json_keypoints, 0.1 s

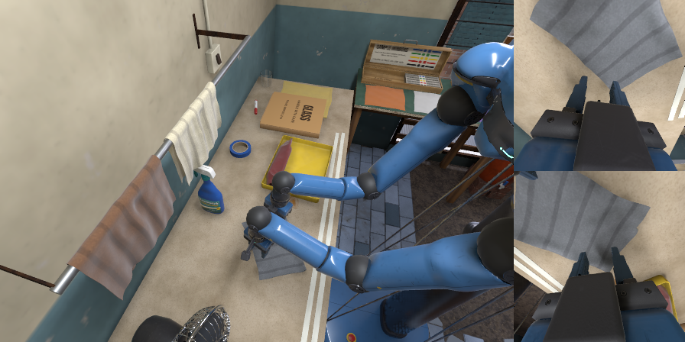R 540 -33 923, 8 6 -100, 91 -41 5, 44. L 569 102 925, 1 -4 -100, -91 41 -3, 44. Base. Camera 456 525 1845, 18 -64 -75, -97 -25 -1
{"right": {"points": [530.5, -39.5, 1042.5, 510.5, -19.5, 921.5, 569.0, -46.2, 924.6]}, "left": {"points": [567.2, 107.3, 1044.5, 539.5, 115.4, 923.7, 597.9, 89.5, 925.5]}, "base": [0.0, 0.0, 0.000]}

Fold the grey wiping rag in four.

{"right": {"points": [513.3, -34.4, 1037.8, 496.5, -9.8, 917.2, 550.8, -44.2, 919.8]}, "left": {"points": [572.3, 99.2, 1040.7, 545.4, 110.0, 920.0, 599.6, 76.2, 921.7]}}
